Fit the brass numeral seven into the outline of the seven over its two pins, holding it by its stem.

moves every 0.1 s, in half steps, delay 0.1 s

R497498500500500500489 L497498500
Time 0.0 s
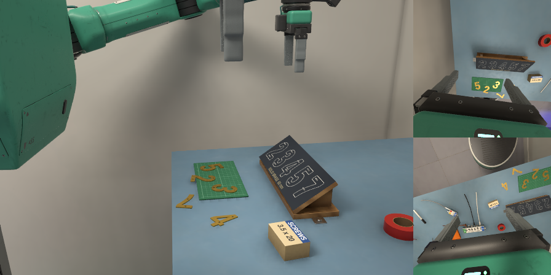C518 R507513373500600500500500600110e461471293 L551533477500600500499500400110e485488543

R494504511500498500500
R488514529500492500489
R481530551500486500500
R475544569500478500489
R471556577500472500500
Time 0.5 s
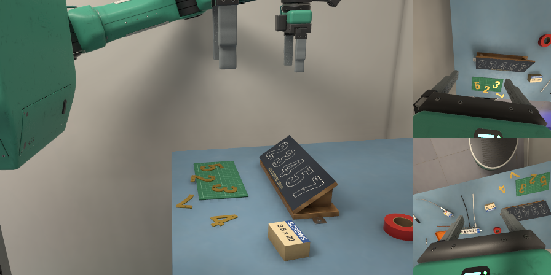C518 R504517380499600500493500600079e464471295 L551533477500600500499500400110e485488542

R473560579500470500490e549504548 L497498503
R473562576502468499500
R472564574502464499489
R472566572500462500500
R474566567500464500489
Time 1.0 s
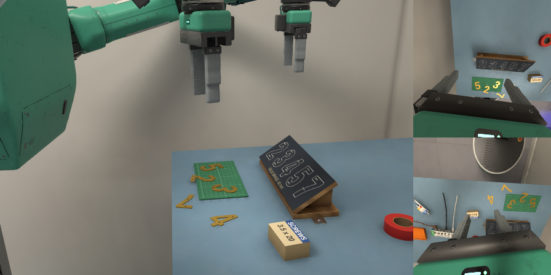C518 R497534400500600500464500593057e477473308 L551532477500600500499500400110e485488543

R477568565502464499500e548524559
R477570562502464499490
R477572559500464500500
R477574559500464500489 L499498498
R479578558502464499500
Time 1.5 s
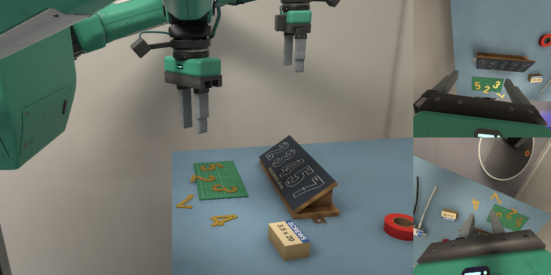C518 R491552416500600499436501577026e489480324 L550533478500600500499500400110e485488543

R479582555502464499500e538548565
R481586548500468500500e532546559
R482588544500470500500e528550557
R486584536502476499500e523556546
R490574525502482499500e517552533
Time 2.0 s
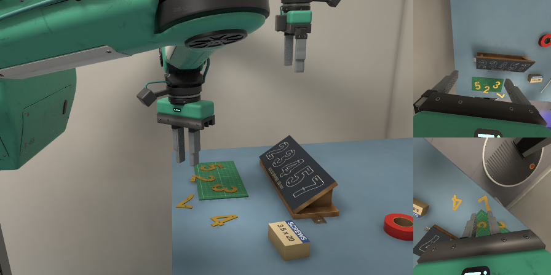C518 R487575430500600499416500554025e499492341 L551533478500600500499500400110e485488543

R493560514503490500500e510540521
R495546504
R498526501
R499510498
R499500498
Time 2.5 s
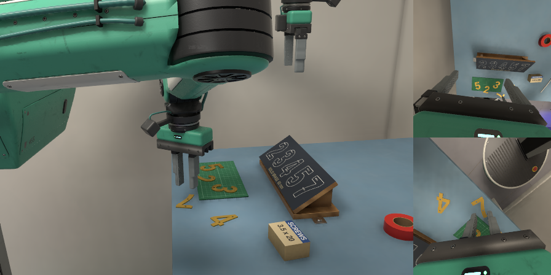C518 R486588433500600500413500549025e501501346 L551533478500600500499500400110e485488543

hold
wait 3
R496496498
hold
hold
R499500498
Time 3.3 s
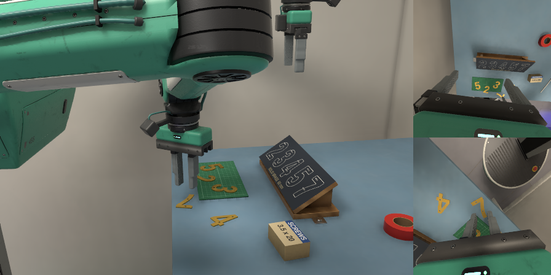C518 R485587433500600500413500549025e501501346 L551533478500600500499500400110e485488543

R499512498499500498500
R500526500
R498532501
R498532501
R497524500500500500500
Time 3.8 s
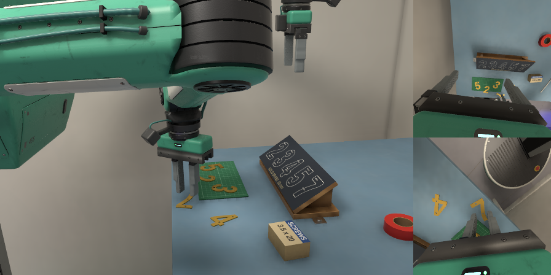C518 R486593433500600500413501549025e502504347 L551533478500600500499500400110e485488543

R499518498
R499512498
R499510498
hold
hold
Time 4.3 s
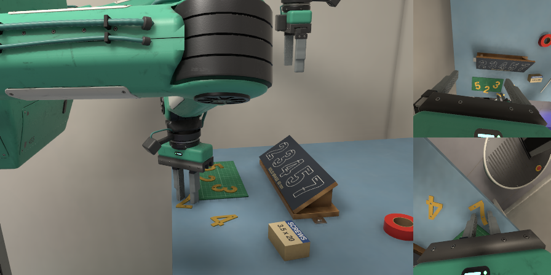C518 R486597433500600500413500549025e502507348 L551532478500600500499500400110e485488543

R499502498500500500483
hold
hold
hold
R499498498
R499490498
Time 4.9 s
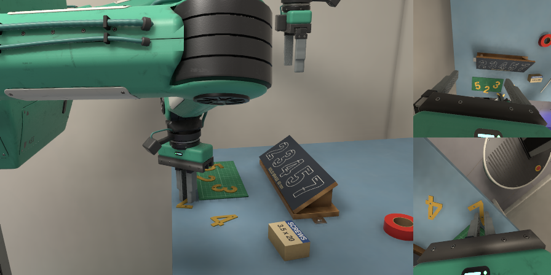C518 R486597433500600500413500549010e502508348 L551533478500600500499500400110e485488543

R500476497
R506458498
R507460496e496472493 L496498498
R503476497
hold
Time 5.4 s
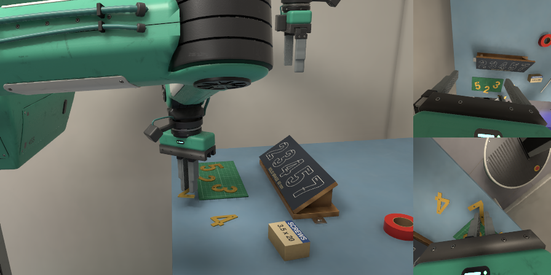C518 R487590433500600500413500549010e502503347 L551533478500600500499500400110e485488543

hold
hold
R513484494496486501500
R529468491490470501500
R549460484483452499500
R560460480477436498500
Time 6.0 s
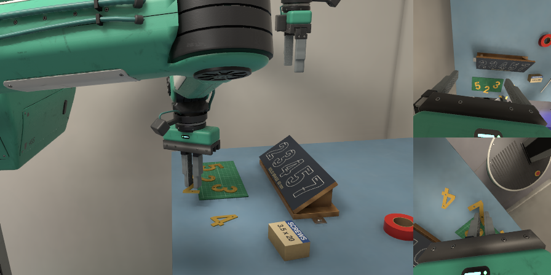C518 R490586432500600496408501540010e501500347 L551533478500600500499500400110e485488543

R565464481476430497500e498464523
R564472479476428494500e498466523
R564478479478428490500e497470518
R560482480478428487500e496472511
R561486482481428484500e494474502
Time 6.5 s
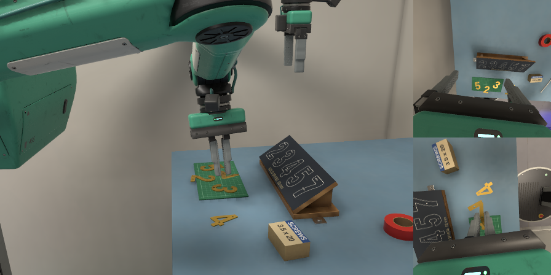C518 R507579427512597480403508479010e501491352 L551533478500600500499500400110e485488543

R562488481484428482500e493478492
R564490479487428479500e492478481
R565492478489428478500
R570498480490428477500
R575502480493430477500
